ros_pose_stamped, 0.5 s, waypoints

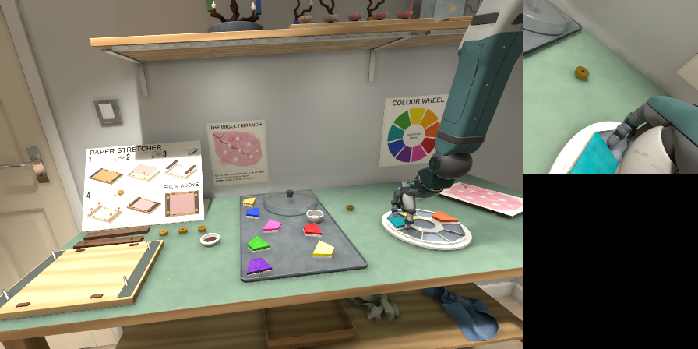R 508 -262 33, 4 6 -100, 79 -62 0, 35, tips 14 13 124, 15 81 126, 6 43 73. Base. Camera 212 423 406, 79 -53 -31, -57 -82 -6
pose: {position: {x: 0.5079, y: -0.2620, z: 0.0335}, orientation: {x: -0.898, y: -0.438, z: -0.033, w: 0.016}}
gripper: {position: 0.0345}
thumb: {thumb_x: 0.0145, thumb_y: 0.0126, thumb_z: 0.1243}
index: {index_x: 0.0148, index_y: 0.0808, index_z: 0.1256}
middle: {middle_x: 0.0063, middle_y: 0.0435, middle_z: 0.0730}
base: {forward: 0.0000, left: 0.0000, turn_left: 0.000}

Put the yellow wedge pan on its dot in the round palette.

pose: {position: {x: 0.5192, y: -0.2083, z: 0.0878}, orientation: {x: -0.840, y: -0.535, z: -0.044, w: -0.079}}
gripper: {position: 0.0346}
thumb: {thumb_x: 0.0146, thumb_y: 0.0119, thumb_z: 0.1244}
index: {index_x: 0.0149, index_y: 0.0811, index_z: 0.1256}
middle: {middle_x: 0.0063, middle_y: 0.0436, middle_z: 0.0735}
base: {forward: -0.0001, left: 0.0000, turn_left: 0.000}
